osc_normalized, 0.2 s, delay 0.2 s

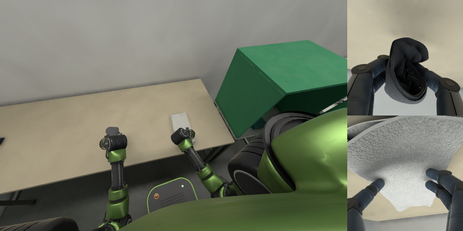R 440 -218 827, 47 -5 -88, 19 98 4, 68, tips 0 -43 145, 12 42 146, -12 42 147. L 511 236 922, 61 -1 -79, -5 100 -5, 14, tips 0 16 145, 12 -15 147, -12 -16 147. Base. Head -18 55. Camera 101 -22 1617, 54 -18 -82, -31 -95 0

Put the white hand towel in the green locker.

[-0.086, 0.008, 0.002, 0.000, 0.000, 0.000, -0.09, 0.000, 0.000, 0.000, 0.000, 0.000, 0.000, 0.000, 0.000, 0.000, 0.000, 0.000, 0.000, 0.000, 0.000, 0.000, 1.00, 0.000, 0.000, 0.000, 0.000, 0.000, 0.000, 0.000, 0.000, 0.000, 0.000, 0.000, 0.000, 0.000, 0.000]
